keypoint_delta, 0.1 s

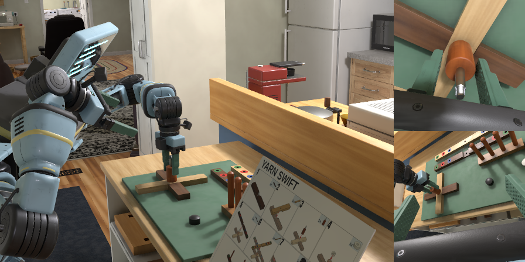R -188 316 1231, 64 50 59, 43 41 -81, 110. L -104 608 1653, -1 100 0, 57 0 -82, 42. Base. Camera 682, -1 28 96, 100 3 0

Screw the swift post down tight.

R500500500 L499499500522501524481501476 B500500500
